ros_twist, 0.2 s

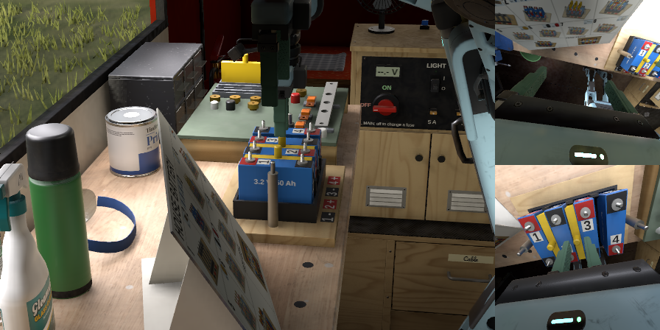R 414 1 159, -1 0 -100, 0 -100 0, 26. L 376 339 345, 0 0 -100, 0 -100 0, 110. Base. Camera 228 1389 669, 16 -91 -39, -99 -17 -2

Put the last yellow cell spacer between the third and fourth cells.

right_twist: {linear: {x: 0.034, y: -0.115, z: 0.109}, angular: {x: 0.00, y: 0.00, z: 0.00}}
right_gripper: {position: 0.026}
left_twist: {linear: {x: 0.000, y: 0.000, z: 0.000}, angular: {x: 0.00, y: 0.00, z: 0.00}}
left_gripper: {position: 0.110}
cmd_vel: {linear: {x: 0.000, y: 0.000}, angular: {z: 0.00}}
